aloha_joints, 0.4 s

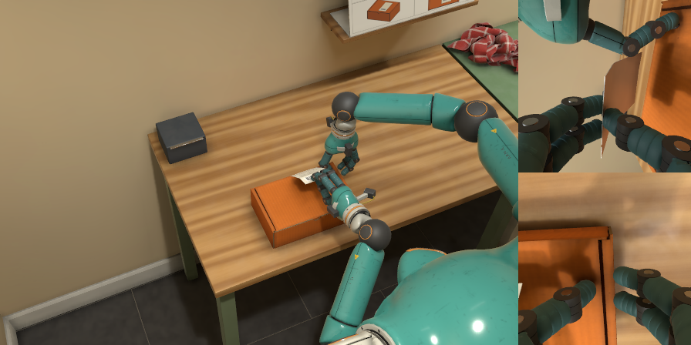R joints 95 39 -86 64 98 -77 141, 583 -131 94, 0 2 -100, -13 -99 -2, 14, tips 0 -16 146, 12 15 147, -12 15 146. L joints 31 -4 -40 109 -46 -69 43, 526 -30 173, 98 -2 -21, -21 2 -98, 0, tips 0 6 144, 12 -6 145, -12 -6 146. Torso joints 473. Base. Camera -256 555 1364, 57 -30 -77, -49 -87 -2
[0.543, -0.076, -0.690, 1.901, -0.795, -1.211, 0.754, 0.00, 0.000, 0.006, 0.144, 0.012, -0.006, 0.145, -0.012, -0.006, 0.146, 1.664, 0.683, -1.498, 1.118, 1.704, -1.350, 2.463, 0.11, 0.000, -0.016, 0.146, 0.012, 0.015, 0.147, -0.012, 0.015, 0.146, 0.473, 0.000, 0.000, 0.000]

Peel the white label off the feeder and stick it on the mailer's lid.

[0.538, -0.056, -0.701, 1.867, -0.805, -1.185, 0.803, 0.00, 0.000, -0.013, 0.133, 0.012, 0.010, 0.138, -0.012, 0.012, 0.136, 1.665, 0.681, -1.501, 1.115, 1.702, -1.352, 2.463, 0.12, 0.000, -0.018, 0.146, 0.012, 0.015, 0.146, -0.012, 0.015, 0.146, 0.472, 0.000, 0.000, 0.000]
